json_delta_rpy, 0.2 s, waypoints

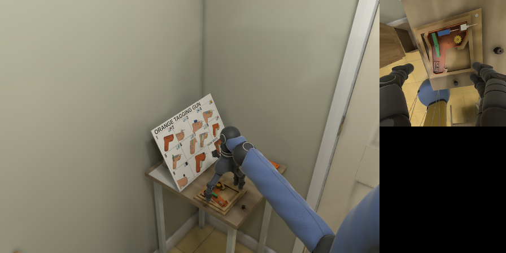R 596 -600 71, 2 7 -100, -57 -82 -7, 136, tips 0 -80 177, 15 78 179, -15 79 179. Base. Camera 372 378 1056, 30 -78 -56, -94 -35 -1

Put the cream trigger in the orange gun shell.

{"arm": {"position": {"x": -2.0, "y": -30.0, "z": 0.2}, "rotation": {"roll": 0.3, "pitch": -1.0, "yaw": 1.6}, "grip": 0.79, "thumb": {"thumb_x": 0.0, "thumb_y": 6.6, "thumb_z": -0.5}, "index": {"index_x": 0.0, "index_y": -10.5, "index_z": -0.5}, "middle": {"middle_x": 0.0, "middle_y": -10.6, "middle_z": -0.5}}, "base": {"forward": 0.1, "left": 0.7, "turn_left": 0.0}}
